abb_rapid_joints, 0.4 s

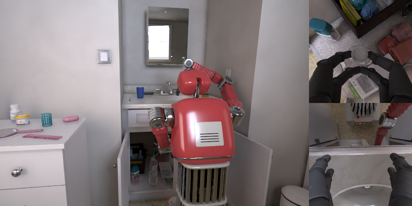R joints 141 19 -71 91 121 -115 -6, 469 -45 854, 0 0 -100, 0 100 0, 126, tips 18 -74 147, 18 74 147, -18 74 147, -18 -74 147. L joints 54 -15 -1 51 -35 -74 157, 704 167 215, 26 33 -91, 79 -61 1, 28, tips 18 20 146, 18 -24 146, -18 -4 140, -18 5 140. Torso joints 126. Camera -888 402 1033, 97 -14 -18, -14 -99 1
T_ROB_R: MoveAbsJ [141.2,18.8,-71.1,90.7,121.2,-115.2,-6.2], vmax, fine, tool0;
T_ROB_R: g_MoveTo 126.1;
T_ROB_R: Set_thumb [18.4,-73.8,146.7];
T_ROB_R: Set_index [18.4,73.6,146.7];
T_ROB_R: Set_middle [-18.4,73.6,146.7];
T_ROB_R: Set_ring [-18.4,-73.7,146.7];
T_ROB_L: MoveAbsJ [54.3,-14.9,-1.0,51.4,-34.9,-73.6,157.1], vmax, fine, tool0;
T_ROB_L: g_MoveTo 27.9;
T_ROB_L: Set_thumb [18.4,19.7,145.6];
T_ROB_L: Set_index [18.4,-24.1,146.0];
T_ROB_L: Set_middle [-18.4,-4.5,140.1];
T_ROB_L: Set_ring [-18.4,4.5,140.1];
Set_torso [126.4];

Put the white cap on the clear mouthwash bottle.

T_ROB_R: MoveAbsJ [141.1,18.7,-71.2,90.3,121.0,-115.3,-6.5], vmax, fine, tool0;
T_ROB_L: MoveAbsJ [54.4,-14.5,-0.8,47.7,-35.2,-70.7,158.9], vmax, fine, tool0;
T_ROB_L: g_MoveTo 12.9;
T_ROB_L: Set_thumb [18.5,-21.9,119.5];
T_ROB_L: Set_index [18.4,33.2,102.4];
T_ROB_L: Set_middle [-18.4,31.5,111.5];
T_ROB_L: Set_ring [-18.4,-31.5,111.5];
